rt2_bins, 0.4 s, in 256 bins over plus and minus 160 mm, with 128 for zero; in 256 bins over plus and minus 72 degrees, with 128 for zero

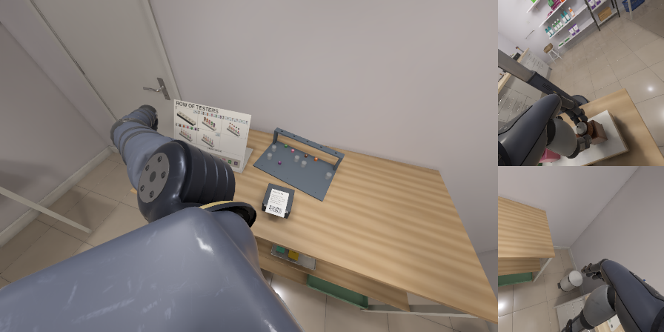R 351 -437 525, 0 0 -100, 100 0 0, 96, tips 15 -12 123, 21 106 124, 4 106 125, -13 107 122, -28 104 102. L -73 733 117, 1 0 -100, 52 85 0, 21, tips 15 -28 124, 24 -65 125, 6 -65 125, -10 -40 65, -22 -39 59. Base. Head 63 51. Camera 85 68 726, 29 56 -77, 89 -46 0

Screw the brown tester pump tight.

0 128 128 128 128 128 128 0 128 128 128 128 128 128 128 128 128 128 128 128 128 128 128 128 128 127 128 128 103 240 128 126 127 128 130 127 128 130 128 128 128 126 128 127 126 128 128 128 128 128
